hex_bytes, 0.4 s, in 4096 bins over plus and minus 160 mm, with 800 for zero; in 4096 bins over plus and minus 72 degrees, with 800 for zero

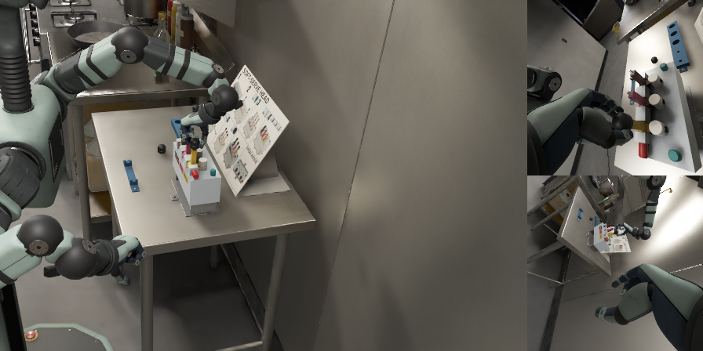R -180 836 867, 32 93 20, 21 -28 94, 28, tips 13 11 104, 13 67 106, 5 37 62, -8 34 55. L -110 867 1432, -1 100 1, 89 1 -46, 27, tips 12 -15 104, 20 -55 106, 5 -55 105, -9 -36 47. Base. Camera 1954, 6 56 83, 99 -10 0

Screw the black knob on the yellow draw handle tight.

7FF80C801800800800A498008008008008008008008008008008008008077FD8047FC8053129017FF7EF7FE7FF7C48018007C280180781584D800800800
